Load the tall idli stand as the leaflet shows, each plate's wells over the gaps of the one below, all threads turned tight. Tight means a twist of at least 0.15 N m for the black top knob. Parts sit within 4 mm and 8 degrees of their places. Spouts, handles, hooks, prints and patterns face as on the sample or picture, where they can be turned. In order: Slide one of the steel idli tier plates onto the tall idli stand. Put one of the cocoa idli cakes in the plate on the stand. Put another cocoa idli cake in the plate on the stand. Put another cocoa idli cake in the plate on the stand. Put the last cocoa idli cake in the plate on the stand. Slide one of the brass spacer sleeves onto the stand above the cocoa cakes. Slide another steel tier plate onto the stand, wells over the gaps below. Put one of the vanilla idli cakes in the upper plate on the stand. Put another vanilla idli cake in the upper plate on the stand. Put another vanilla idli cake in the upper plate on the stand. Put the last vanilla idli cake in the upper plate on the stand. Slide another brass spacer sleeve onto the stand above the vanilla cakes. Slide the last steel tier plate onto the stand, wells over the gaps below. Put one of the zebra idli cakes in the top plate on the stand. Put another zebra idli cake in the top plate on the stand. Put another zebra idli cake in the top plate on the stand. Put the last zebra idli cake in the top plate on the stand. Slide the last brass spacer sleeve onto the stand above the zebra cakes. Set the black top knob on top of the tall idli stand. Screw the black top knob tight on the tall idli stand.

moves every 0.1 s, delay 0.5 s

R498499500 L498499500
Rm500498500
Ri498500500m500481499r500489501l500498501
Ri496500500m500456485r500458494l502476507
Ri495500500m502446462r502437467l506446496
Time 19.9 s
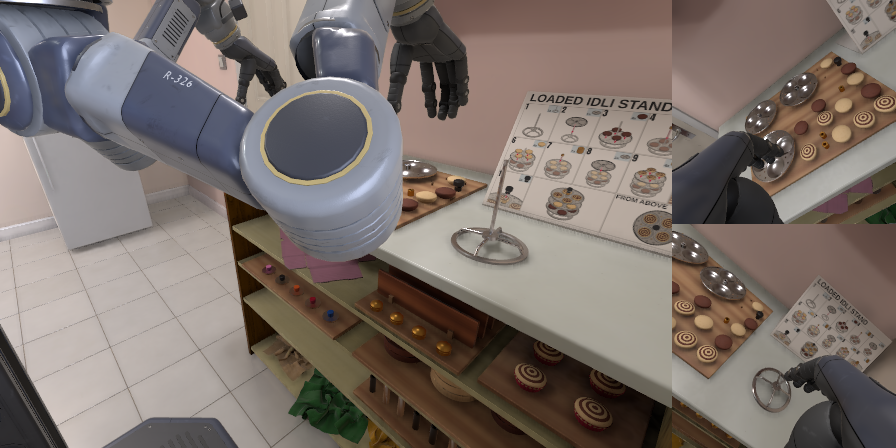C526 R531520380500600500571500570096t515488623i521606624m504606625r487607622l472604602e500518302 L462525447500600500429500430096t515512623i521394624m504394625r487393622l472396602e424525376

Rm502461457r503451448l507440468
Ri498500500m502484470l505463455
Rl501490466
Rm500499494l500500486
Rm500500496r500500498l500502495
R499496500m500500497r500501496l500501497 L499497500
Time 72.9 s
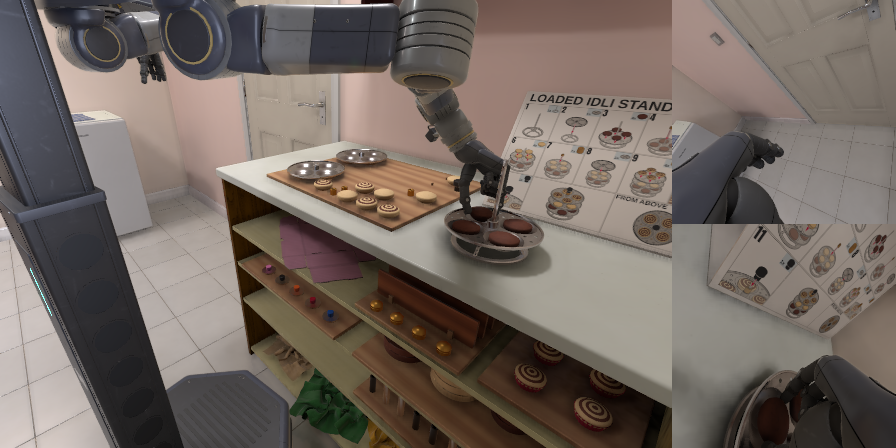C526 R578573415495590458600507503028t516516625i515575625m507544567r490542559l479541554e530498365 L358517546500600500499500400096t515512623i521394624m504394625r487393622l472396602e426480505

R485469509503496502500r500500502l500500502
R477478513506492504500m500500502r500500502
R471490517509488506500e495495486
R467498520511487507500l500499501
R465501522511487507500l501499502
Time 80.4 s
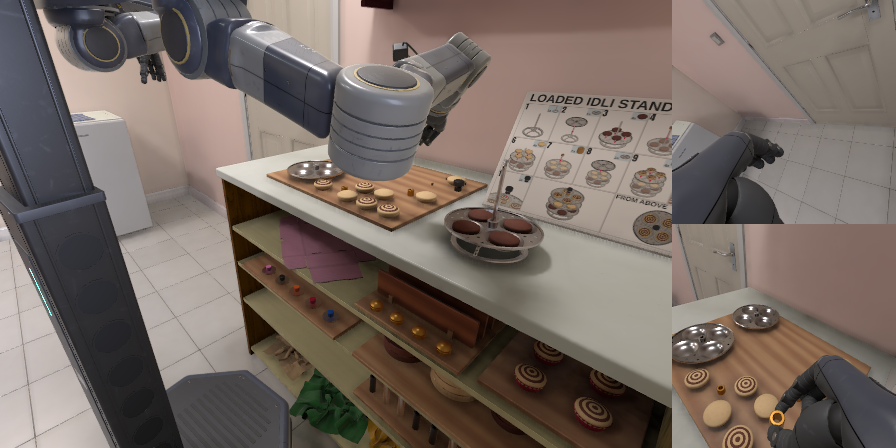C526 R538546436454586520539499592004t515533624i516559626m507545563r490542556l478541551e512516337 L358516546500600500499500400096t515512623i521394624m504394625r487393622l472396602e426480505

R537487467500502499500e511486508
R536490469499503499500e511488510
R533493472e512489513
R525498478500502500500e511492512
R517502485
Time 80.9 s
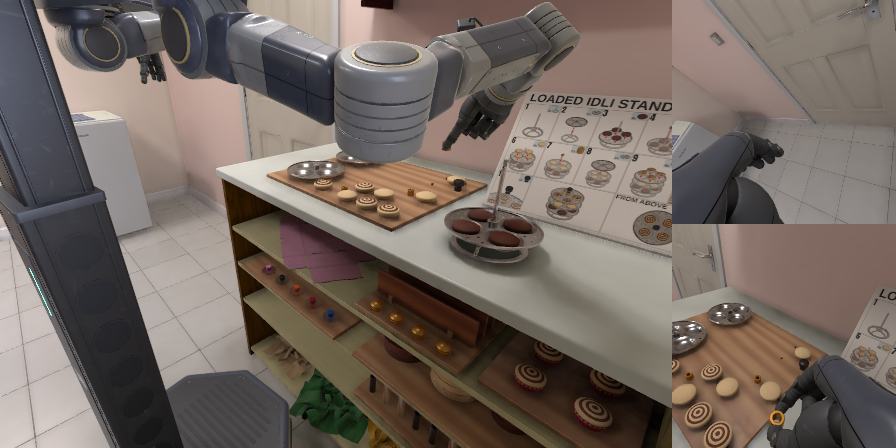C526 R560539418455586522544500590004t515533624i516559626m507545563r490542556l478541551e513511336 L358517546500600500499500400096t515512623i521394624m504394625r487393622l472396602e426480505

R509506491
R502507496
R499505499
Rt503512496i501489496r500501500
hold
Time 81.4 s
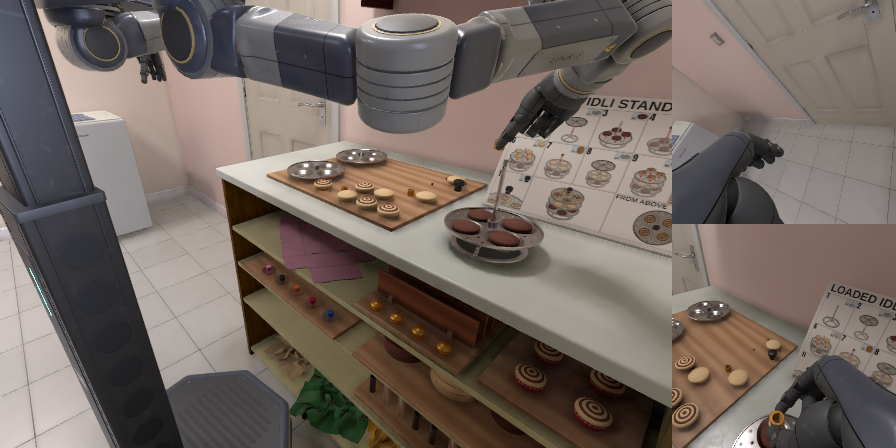C526 R578536403456586524548500588004t515533624i516559626m507545563r490542556l478541551e518505341 L358516546500600500499500400096t515512623i521394624m504394625r487393622l472396602e426480505

hold
hold
hold
R498498501t500511497
hold
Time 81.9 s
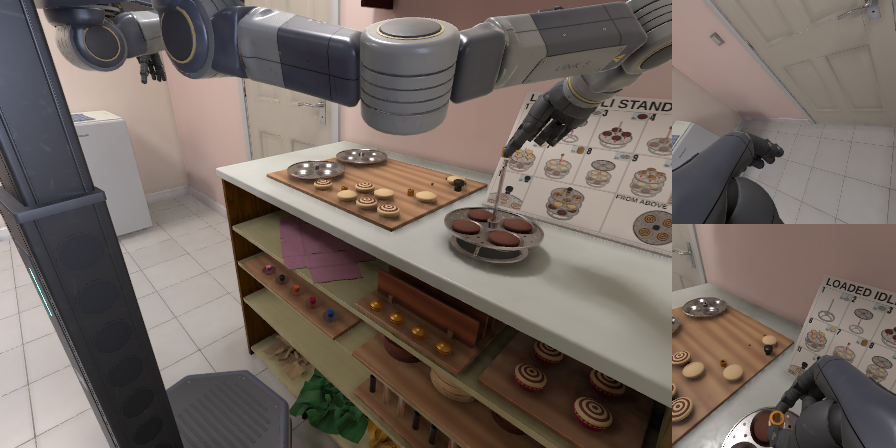C526 R579538402456587524548500588004t516533624i516559625m507545563r490543556l478541551e519506343 L358516546500600500499500400096t515512623i521394624m504394625r487393622l472396602e426480505

R498498500
hold
hold
R499500499
R499502499
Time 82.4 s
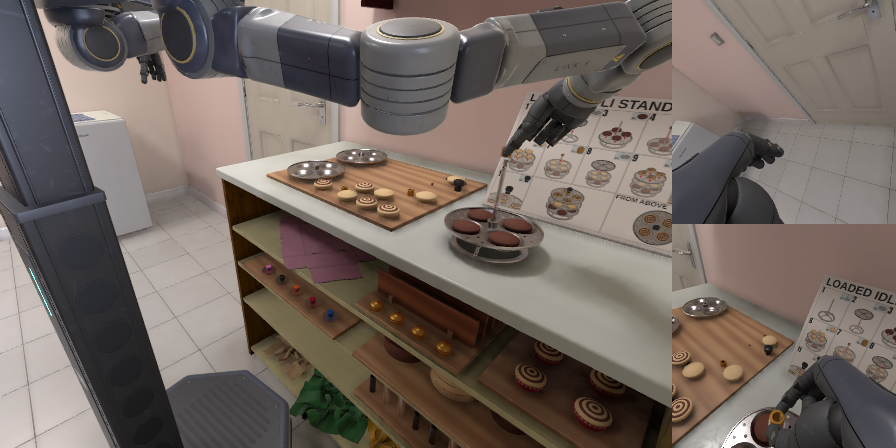C526 R579538402456587524548500588004t516533624i516559625m507545563r490543556l478541551e519506343 L358516546500600500499500400096t515512623i521394624m504394625r487393622l472396602e426480505

R499504499
R499504499
R499504500
R498504500
R498503500
hold
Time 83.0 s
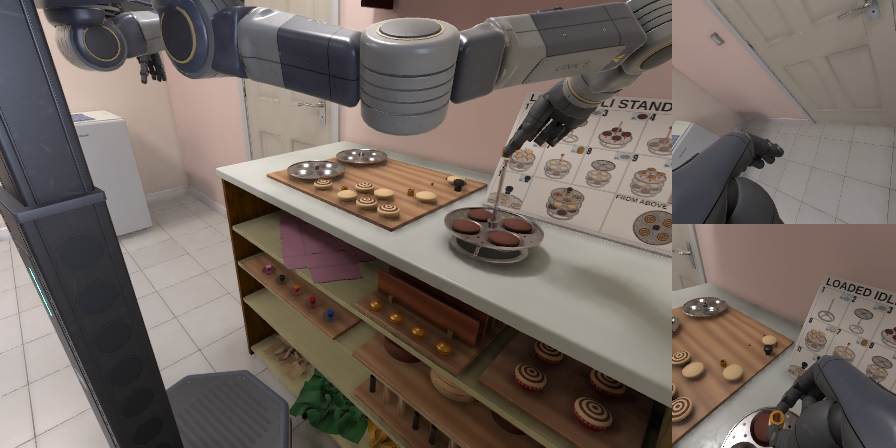C526 R579538402456587524548500588004t516533624i516559625m507545563r490543556l478541551e519506343 L358516546500600500499500400096t515512623i521394624m504394625r487393622l472396602e426480505

hold
hold
R498504499
R498510499
R499517500
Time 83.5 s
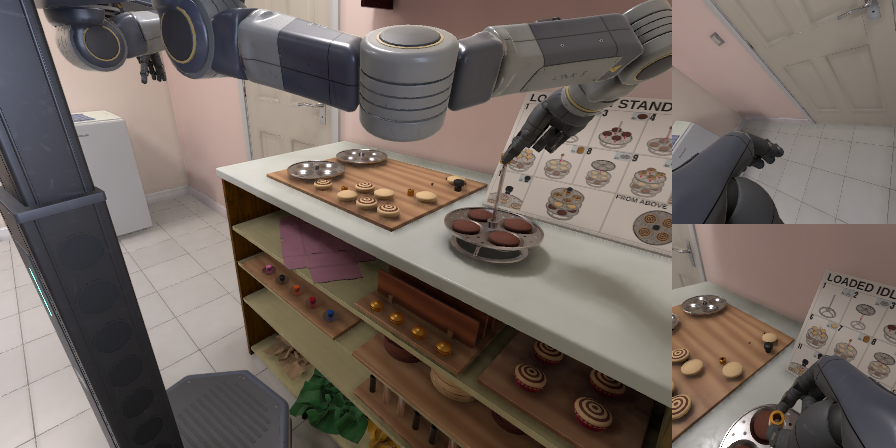C526 R579541402456586524548500588004t516533624i516559625m507545563r490543556l478541551e519507343 L358516546500600500499500400096t515512623i521394624m504394625r487393622l472396602e426480505

R499521500e500507502
R499526500
R498530499
R498532500
R499531500
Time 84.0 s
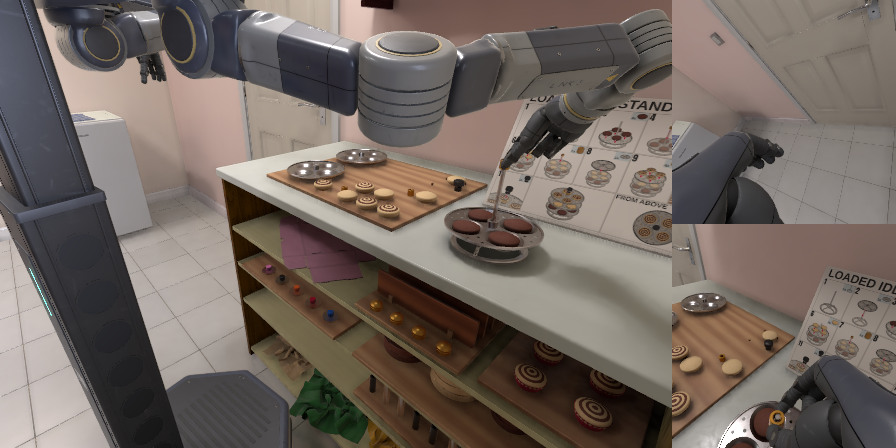C526 R579545401456587524548500588004t516533624i516559625m507545563r490543556l478541551e518509343 L358516546500600500499500400096t515512623i521394624m504394625r487393622l472396602e426480505

R499526500
R498518500
R498511500t500512496
R499507499e501500502
R499503499
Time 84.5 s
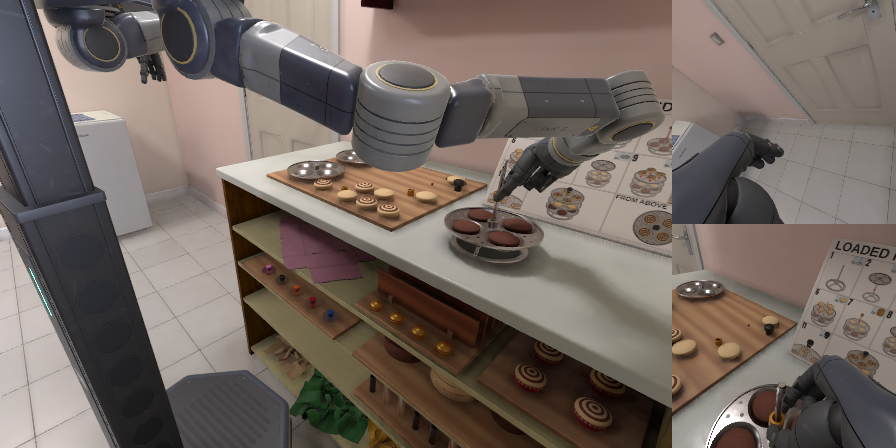C526 R579561401456586524548500588004t516533624i516559625m507545563r490543556l478541551e518515345 L358516546500600500499500400096t515512623i521394624m504394625r487393622l472396602e426480505

hold
R498499500
hold
Rt500509498i501491498
R499500500t500503499i500497499
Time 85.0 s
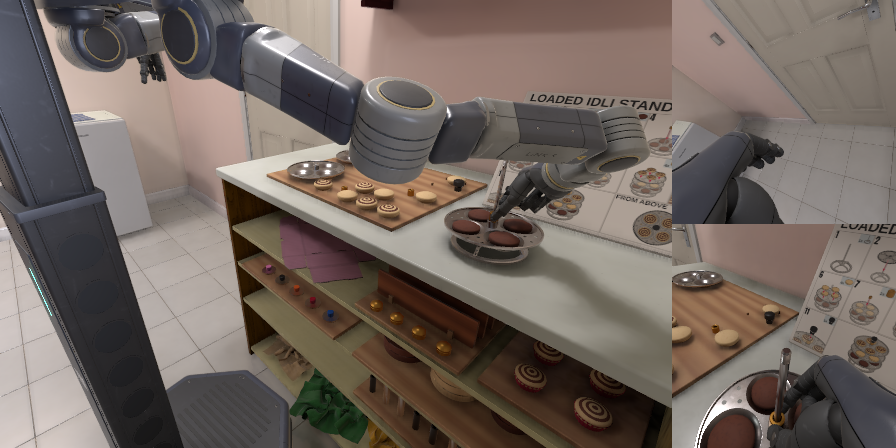C526 R580569401456586524548500588004t515533624i516559625m507545563r490543556l478541551e518520347 L358516546500600500499500400096t515512623i521394624m504394625r487393622l472396602e426480505

Rt500499500i500501500
Rt500498500i500502500
Rt500497500i499503500
Rt500496500i499504500
R499498499t500493500i499508500m500499505r500498503l500500503
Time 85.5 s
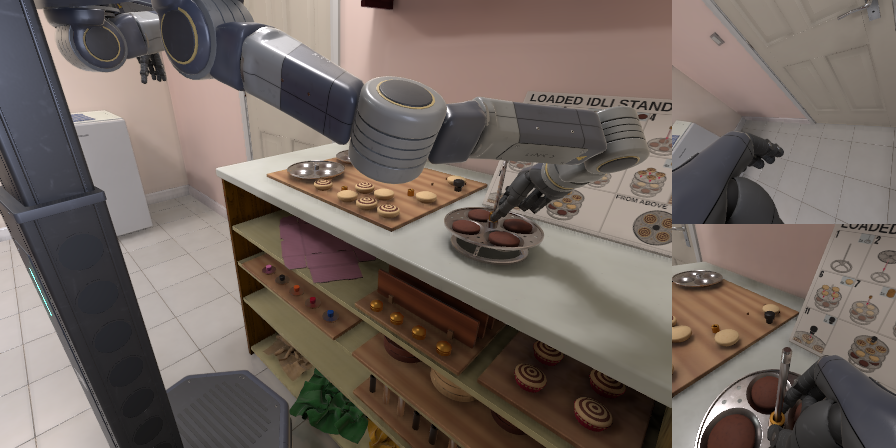C526 R579569401456587524548500588004t515533624i516559626m507545563r490543556l478541551e518520347 L358516546500600500499500400096t515512623i521394624m504394625r487393622l472396602e426480505

R502491498t500495500i500507500m500499504r500499503l500499503
R507482496m500499508r500498506l501498506
R513470492r500500504l501499503
R518461490m500500503r500500504l500500503
R521456488m499500502r500500502l500500502
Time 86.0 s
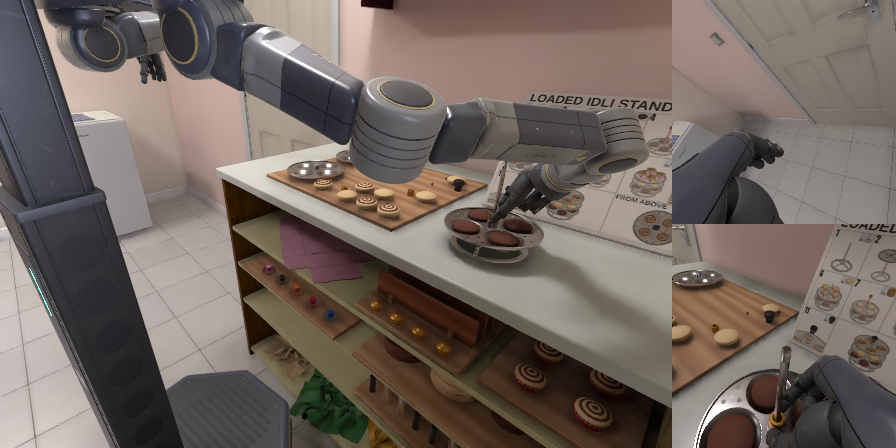C526 R580570401456587524548500588011t515528624i515564626m507545563r490543556l478541551e518520347 L358516546500600500499500400096t515512623i521394624m504394625r487393622l472396602e426480505

R520454489m499500502r500500502
R510455499r500500502l501500501
R498459512499501500500m500501502l501500501e501480497
R485474520r500499501e491495479
R475489525500501500500e487507473
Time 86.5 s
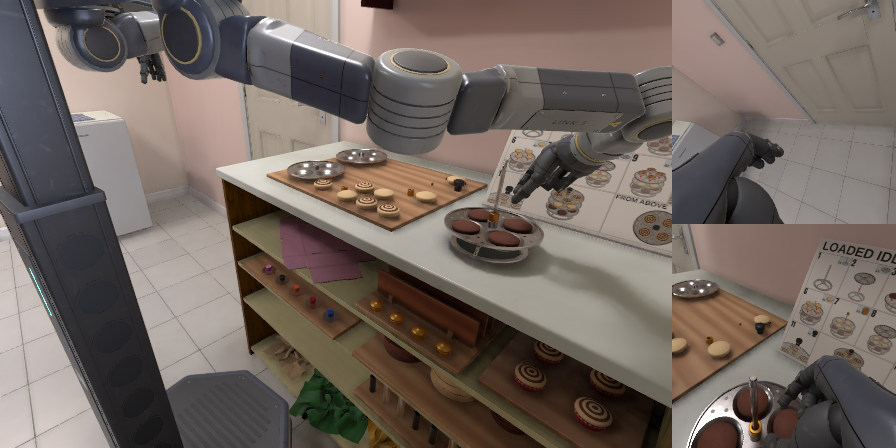C526 R587556397456586524548500588017t515524624i515570626m507543571r490541563l478540557e522512350 L358516546500600500499500400096t515512623i521394624m504394625r487393622l472396602e426480505

R470496529501501500500r500499501e486512475
R466497535501501500500e486511479
R463497539500502500500e489509484
R461497541e491509489
R460497541501501500500e494507493
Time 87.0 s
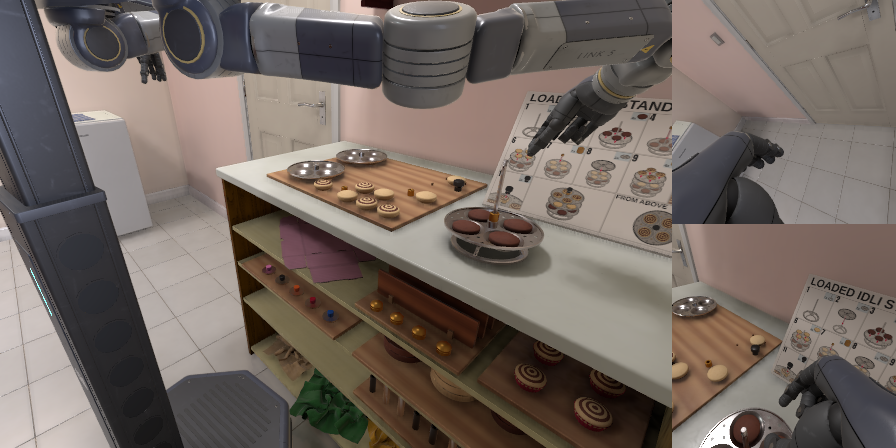C526 R588537402456587524549501587018t515524624i515570626m506544574r490541566l479540559e526501353 L358517546500600500499500400096t515512623i521394624m504394625r487393622l472396602e426480505

R460497540501501500500e497502496
R461496540e500500500
R461496540500502500500e503499504
R461496541e505496506
R461497540e508493510
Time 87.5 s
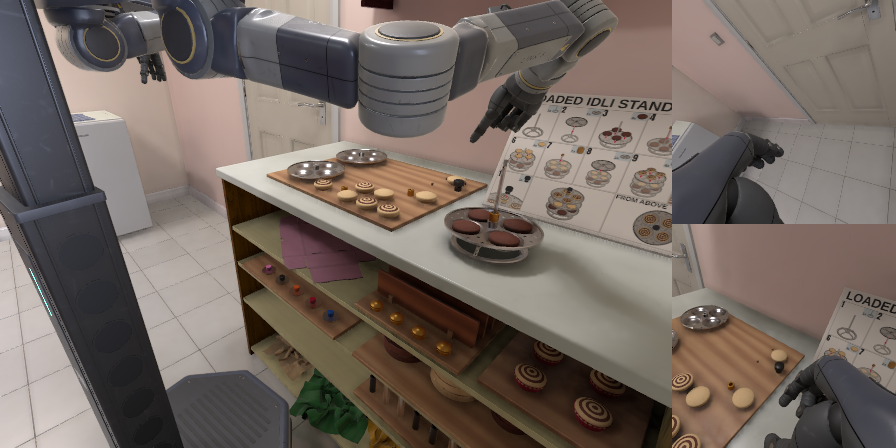C526 R569535423457587525551500586018t515524624i515570626m506544574r490540566l479540559e518506342 L358517546500600500499500400096t515512623i521394624m504394625r487393622l472396602e426480505

R461497540501501500500e510490513
R461497540501502500500e512487517
R461496540500502500500
R461497540500502500500
R462497540e515483531
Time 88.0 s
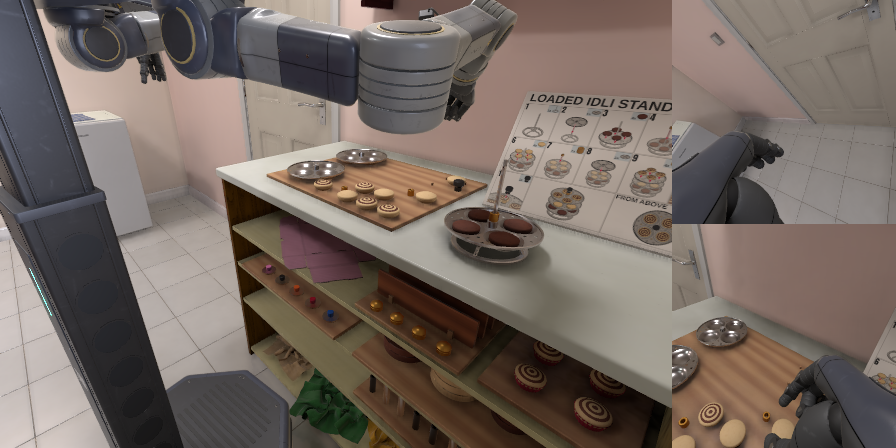C526 R549534445458587526553500585018t515524624i515570626m506544574r490540566l479540559e519506342 L358516546500600500499500400096t515512623i521394624m504394625r487393622l472396602e426480505

R462497539500502500500e515481535
R462497539e513481539
R461500540501502500500e511483544
R462504540e508487549
R462509539500502500500
